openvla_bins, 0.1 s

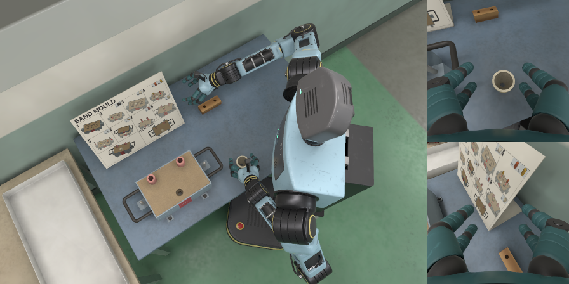R -108 -212 1401, -79 24 56, -4 -93 35, 72, tips 19 -44 131, 19 44 131, -19 44 131, -19 -44 131. L 121 84 1407, -19 -49 85, 97 -22 9, 73, tips 18 45 131, 19 -45 131, -19 -45 131, -19 45 131. Base. Camera 2324, 0 -35 -94

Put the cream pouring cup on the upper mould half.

128 128 128 128 128 128 165 128 128 128 128 128 128 128 128 128 128 128 128 128 127 133 128 129 129 168 128 128 128 128 128 128 128 128 128 128 128 128 128 128 128
